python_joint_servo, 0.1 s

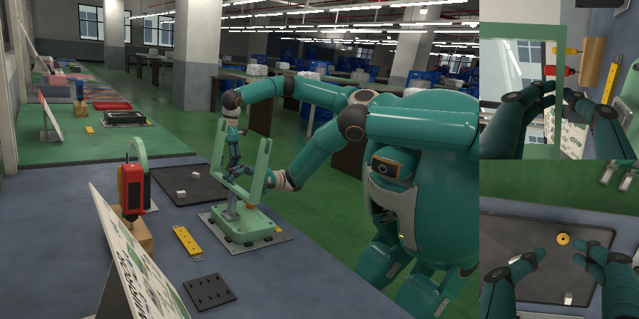R joints 80 90 -68 98 95 -79 -82, 480 -419 86, 1 -1 -100, -34 94 -1, 37, tips 0 -28 145, 12 27 147, -12 27 146. L joints 124 -15 -132 68 -138 98 -37, 567 -133 137, 98 18 10, 10 3 -99, 4, tips 0 11 145, 12 -10 146, -12 -10 145. Torso joints 438. Base. Camera 863 650 483, -36 -88 -31, -93 35 9
right.servo_j([1.403, 1.565, -1.187, 1.707, 1.661, -1.373, -1.431])
right.gripper.move(0.037)
right.move_thumb(0.000, -0.028, 0.145)
right.move_index(0.012, 0.027, 0.147)
right.move_middle(-0.012, 0.027, 0.146)
left.servo_j([2.158, -0.264, -2.302, 1.184, -2.414, 1.714, -0.645])
left.gripper.move(0.004)
left.move_thumb(0.000, 0.011, 0.145)
left.move_index(0.012, -0.010, 0.146)
left.move_middle(-0.012, -0.010, 0.145)
torso.move(0.438)
base.move(0.000, 0.000, 0.000)

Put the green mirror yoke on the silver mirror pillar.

right.gripper.move(0.038)
right.move_index(0.012, 0.026, 0.147)
right.move_middle(-0.012, 0.026, 0.147)
left.servo_j([2.160, -0.263, -2.301, 1.186, -2.412, 1.713, -0.648])
left.gripper.move(0.000)
left.move_thumb(0.000, -0.011, 0.134)
left.move_index(0.012, 0.011, 0.135)
left.move_middle(-0.012, 0.009, 0.135)
